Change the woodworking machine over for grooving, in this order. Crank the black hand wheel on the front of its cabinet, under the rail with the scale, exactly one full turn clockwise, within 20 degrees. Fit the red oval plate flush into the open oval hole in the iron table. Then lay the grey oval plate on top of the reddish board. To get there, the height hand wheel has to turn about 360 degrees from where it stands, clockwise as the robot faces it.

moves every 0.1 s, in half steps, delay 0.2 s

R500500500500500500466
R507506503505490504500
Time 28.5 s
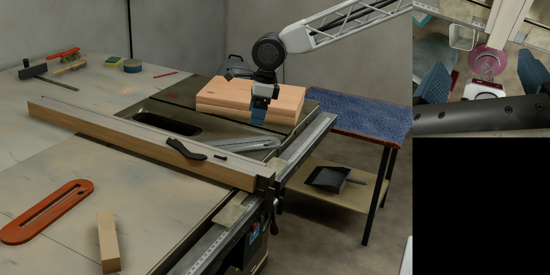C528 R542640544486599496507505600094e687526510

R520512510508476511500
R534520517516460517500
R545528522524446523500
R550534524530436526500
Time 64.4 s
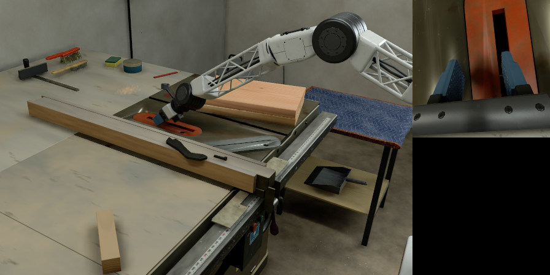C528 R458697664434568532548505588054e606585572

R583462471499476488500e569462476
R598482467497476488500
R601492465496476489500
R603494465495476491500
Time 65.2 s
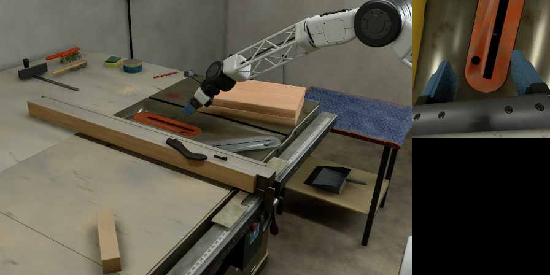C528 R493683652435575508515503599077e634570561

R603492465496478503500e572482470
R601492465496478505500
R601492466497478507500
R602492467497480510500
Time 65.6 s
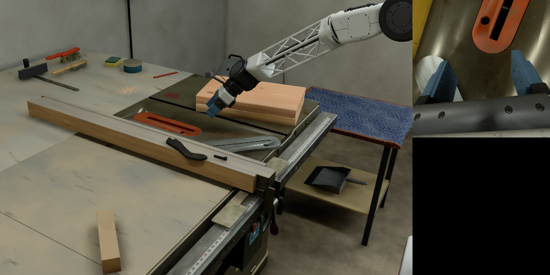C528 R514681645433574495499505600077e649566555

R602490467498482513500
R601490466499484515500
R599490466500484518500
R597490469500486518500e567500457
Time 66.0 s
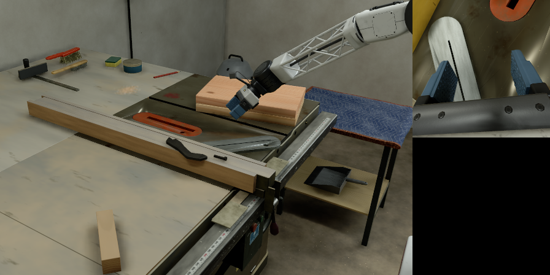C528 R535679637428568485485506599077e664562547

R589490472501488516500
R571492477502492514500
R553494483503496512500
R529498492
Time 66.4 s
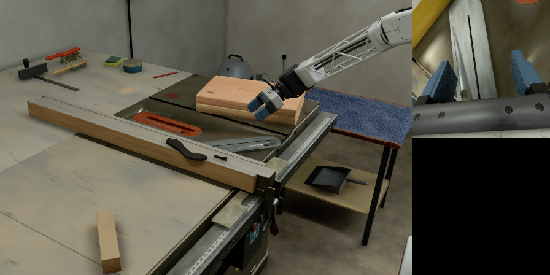C528 R556677631421558479475501597077e676562539

R510500498
hold
hold
R500500500500498500500
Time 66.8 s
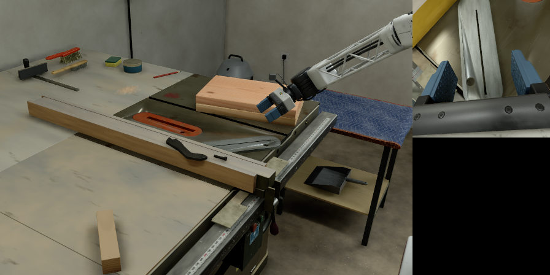C528 R559676629420556479474500597077e679562537

hold
hold
R496522498498500504500
R495546497497500505500
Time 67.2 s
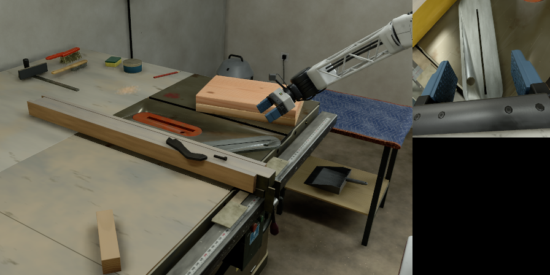C528 R559676629420556478473500596077e679562537

R495570497497500510500
R494576499497500512500
R496576498498500508500
R498562499500500504500e486534520
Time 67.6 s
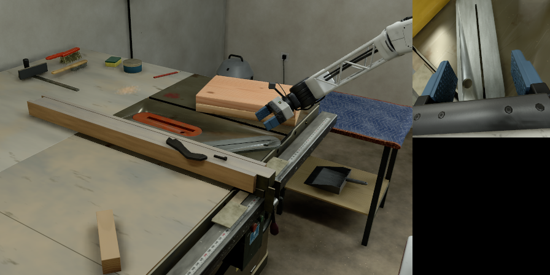C528 R558689629417550477473500596077e675568543

R500544500
R498530499
R496518500
R495516497
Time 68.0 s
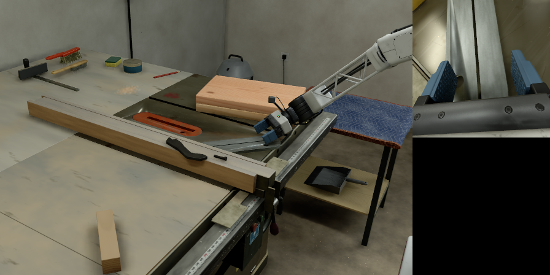C528 R558699629416549477473500596077e672573546

R493510497
R490504497
R492500498
hold
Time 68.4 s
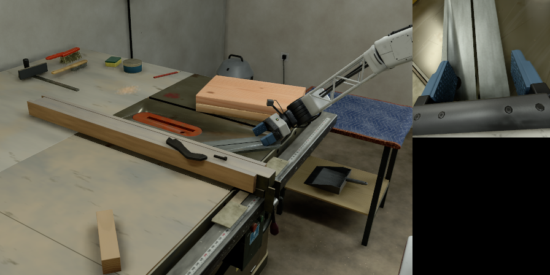C528 R556701628416549477473500596077e671574547

hold
R500502500
hold
R500502500500502500460
R500502500500502500460
R500500500500500500460
hold
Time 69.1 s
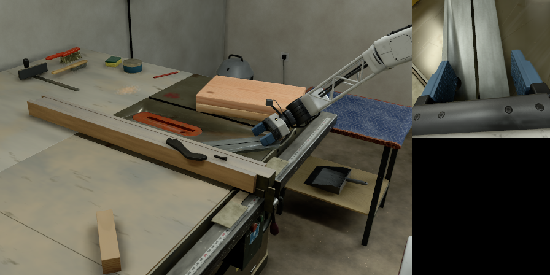C528 R556701628416549477474500596077e671574547

R498500499500500500460
R500500500500500500460
R500500500500500500490
R500500500500500500490
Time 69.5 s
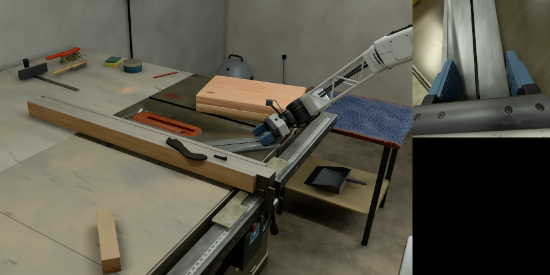C528 R556701628416549477473500596064e671574547

R499492502500500500490
R501474503
R506456514
R518448531
R521432535
R515412525
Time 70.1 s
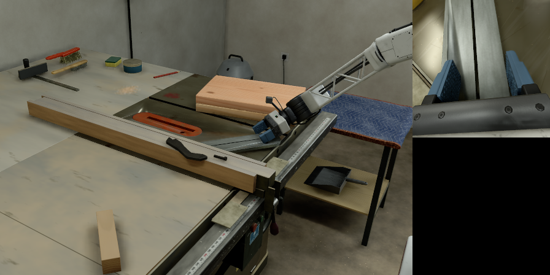C528 R557696630417551477473500596064e672571546

R507392517
R506388516e528472469
R508398530497504507500
R513418560498510508500
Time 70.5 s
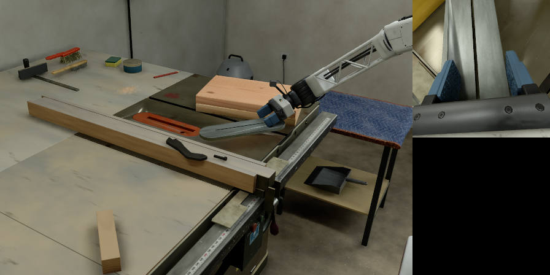C528 R560678635417551477473500596064e677564541

R519448585499514506500
R525472601499514506500
R527490604497514507500
R527496609497514507500
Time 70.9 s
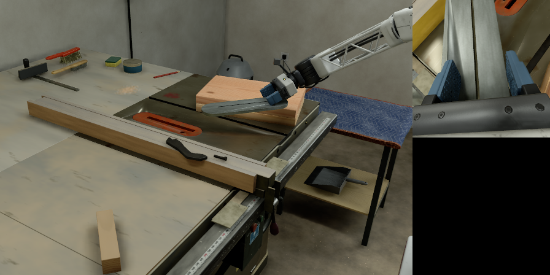C528 R563664649415551483480499598064e679561544

R526496608499514506500e491524556
R526498608499514506500e493526556
R527496609499514506500e493524556
R527496609499514506500
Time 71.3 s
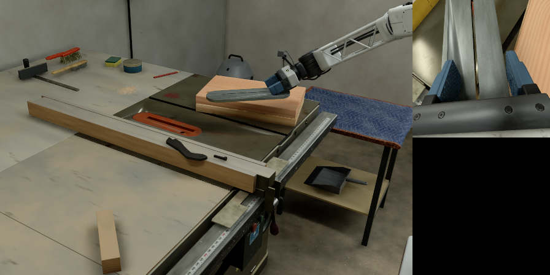C528 R569664671414550492491499600064e677565555

R528498607499514506500
R527498606498514508500
R526496608498514508500
R527500609499516506500
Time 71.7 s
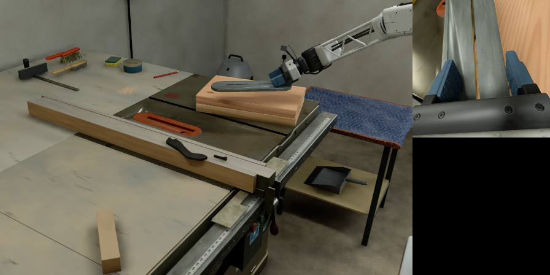C528 R575664694413549501501499600064e675569568

R525510596499514506500
R519528571499508506500
R510542543501504507500
R503544517e496534522
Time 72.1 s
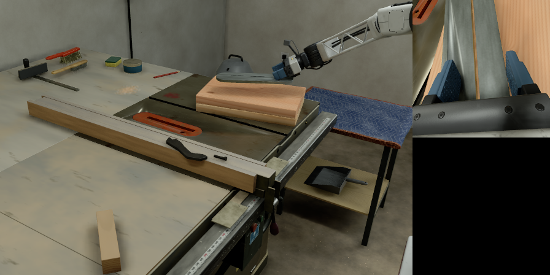C528 R580666715413548511512500599064e674573580

R500542504
R501540498
R501530498
R499514497498500508500
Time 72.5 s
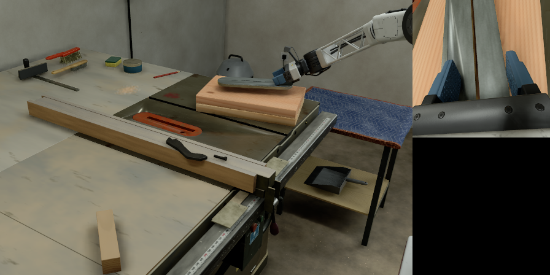C528 R581676719413548512513500599064e673579584

hold
R500496500
R502496501501500507500
hold
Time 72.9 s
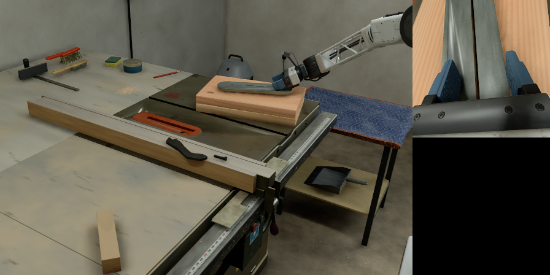C528 R581679718413547512513500599064e673580585

R500496500
hold
hold
R500494500
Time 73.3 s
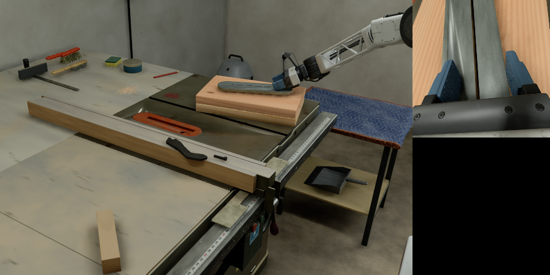C528 R581679718412547512513500599064e673580585

hold
hold
R500494500
hold
hold
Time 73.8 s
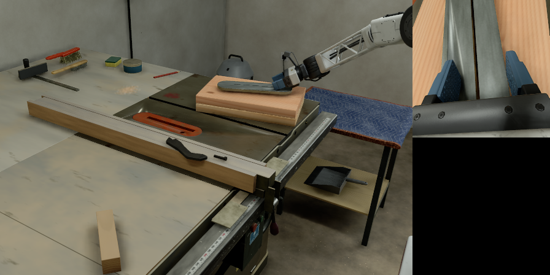C528 R581679718412547512513500599064e673580584

hold
R500500500
R500504500
R500506500
R500504500
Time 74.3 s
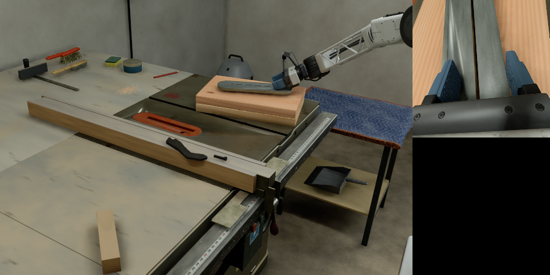C528 R581679719412547512513500599064e673580585

R500504500
R501506498
R500506500
R500506500
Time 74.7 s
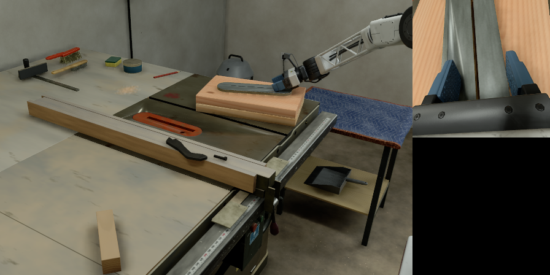C528 R581681718412547512513500599064e673581585

R500496500
hold
R500496500
hold
hold
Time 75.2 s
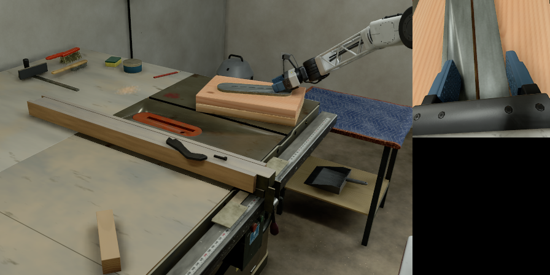C528 R581681718412546512513500599064e673581585

hold
R500500500500500500510
hold
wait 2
R500490500
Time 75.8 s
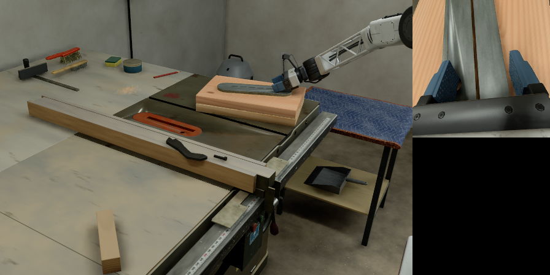C528 R581681718412547512513500599074e673581585

R503468499
R512444499500500500520
R526428497
R538418494
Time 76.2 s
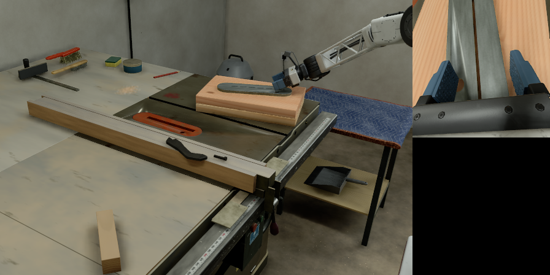C528 R582675718412546512513500599088e674578583

R545416495
R542430496
R533442496
R521462497
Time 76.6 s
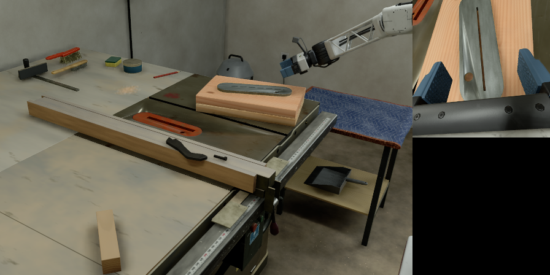C528 R590659717412546512513500599094e679570577

R510482498
hold
hold
hold
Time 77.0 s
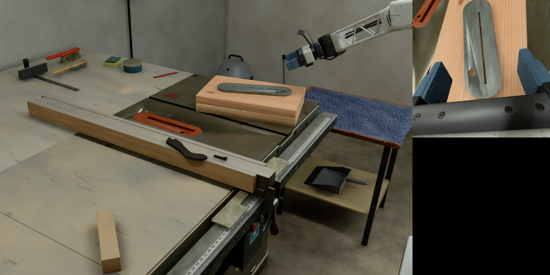C528 R593654717412546512513500599094e681567575

R500500500
hold
R500502500
hold
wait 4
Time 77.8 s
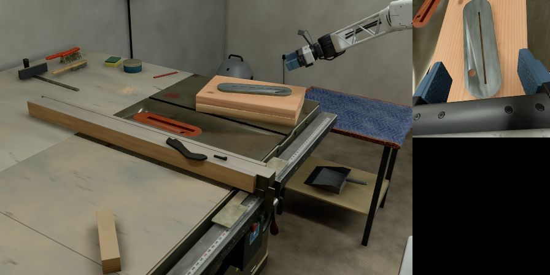C528 R593654717412546512513500599094e681568575

hold
hold
hold
hold
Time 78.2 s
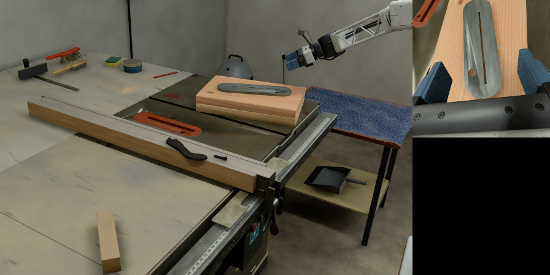C528 R593654717412546512513500599094e681568575

hold
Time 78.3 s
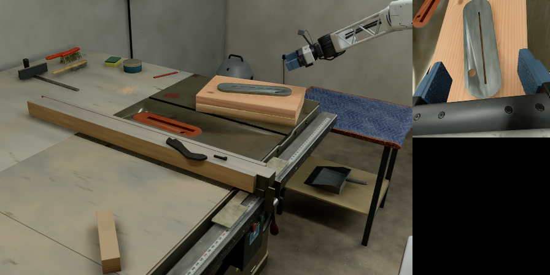C528 R593654717412546512513500599094e681568575

hold
hold
hold
hold
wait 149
done
